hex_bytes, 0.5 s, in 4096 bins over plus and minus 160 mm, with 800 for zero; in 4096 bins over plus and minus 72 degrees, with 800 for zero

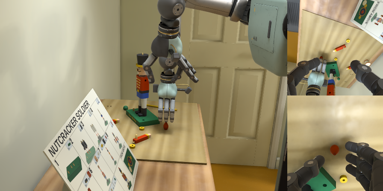R 103 520 1276, 1 100 -1, -11 -1 -99, 36, tips 0 -27 145, 23 26 147, 0 26 147, -23 26 147. L 66 286 1009, -5 97 25, -99 -1 -16, 52, tips 0 36 145, 23 -98 133, 0 -34 146, -23 -103 129. Base. Camera 590, 1 32 95, 100 -2 0

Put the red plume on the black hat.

7F97FB848800800800B768008008008008008008008008008008008007ED7FE80480080080096E800800800800800800800800800800800800800800800
